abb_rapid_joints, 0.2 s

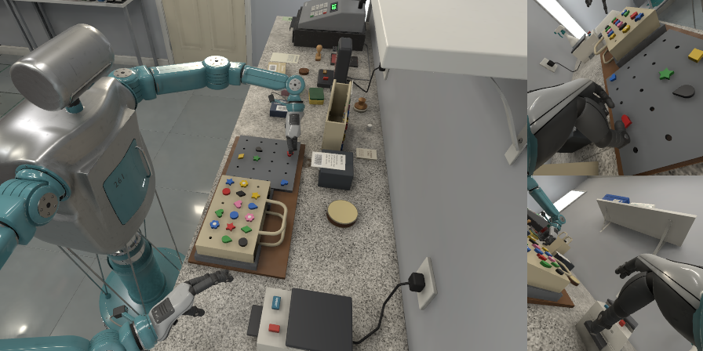R joints 8 95 -24 112 -141 -30 -139, 489 -316 154, 58 52 -63, 45 45 77, 96, tips 15 -12 123, 21 106 124, 4 106 125. L joints 93 40 -90 46 125 -77 -80, 597 307 56, 0 0 -100, -17 99 0, 18, tips 17 -24 106, 17 -70 107, 7 -44 74. Torso joints 297. Base. Camera 654 -612 859, -12 69 -72, 99 17 0
T_ROB_R: MoveAbsJ [8.4,94.9,-24.2,112.0,-141.3,-29.5,-139.5], vmax, fine, tool0;
T_ROB_R: g_MoveTo 96.0;
T_ROB_R: Set_thumb [15.0,-12.0,123.1];
T_ROB_R: Set_index [21.2,105.6,124.2];
T_ROB_R: Set_middle [4.0,106.3,125.3];
T_ROB_L: MoveAbsJ [92.7,40.2,-89.7,46.4,125.5,-76.8,-79.8], vmax, fine, tool0;
T_ROB_L: g_MoveTo 18.5;
T_ROB_L: Set_thumb [17.2,-23.5,106.3];
T_ROB_L: Set_index [17.1,-70.4,107.4];
T_ROB_L: Set_middle [6.6,-43.6,74.1];
Set_torso [297.5];
Set_base [0.0,0.0,0.0];

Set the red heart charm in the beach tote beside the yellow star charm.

T_ROB_R: MoveAbsJ [8.4,94.9,-24.2,112.0,-141.4,-29.5,-139.4], vmax, fine, tool0;
T_ROB_L: MoveAbsJ [91.5,39.7,-89.4,45.6,125.4,-76.2,-80.7], vmax, fine, tool0;
T_ROB_L: g_MoveTo 18.7;
T_ROB_L: Set_thumb [16.5,-24.4,106.4];
T_ROB_L: Set_index [16.8,-71.1,108.0];
T_ROB_L: Set_middle [6.6,-43.9,73.6];
